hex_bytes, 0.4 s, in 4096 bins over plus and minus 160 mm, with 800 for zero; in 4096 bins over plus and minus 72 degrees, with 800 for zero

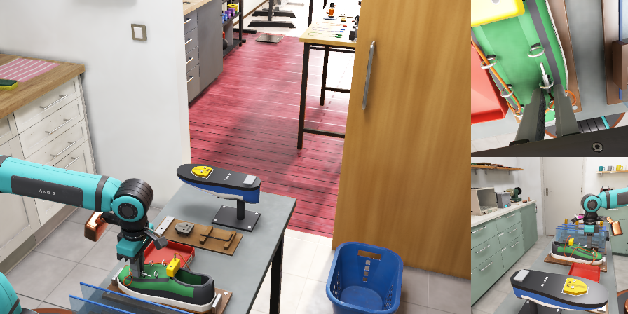R -257 904 986, -5 100 1, -33 0 -94, 12. Camera 1851, 0 50 87, 100 0 0

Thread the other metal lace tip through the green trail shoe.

8AB80573F8018AB800E4A
